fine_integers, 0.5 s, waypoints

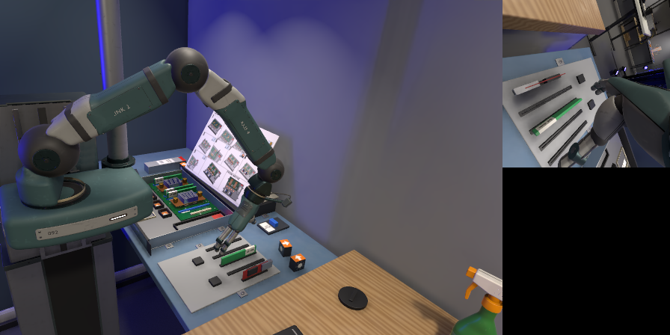R 171 438 941, -34 13 -93, 25 -94 -23, 96, tips 15 -29 113, 21 122 113, 4 123 114. Base. Camera 854 -74 1548, -72 57 -40, 59 81 9
17090,43828,94085,-28862,-4208,4831,9600,1494,-2924,11307,2114,12235,11333,398,12304,11440,0,0,0

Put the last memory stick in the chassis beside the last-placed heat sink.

17193,44989,89885,-31281,493,2512,9600,1564,-2921,11248,2112,12182,11290,395,12305,11434,-4,0,-3
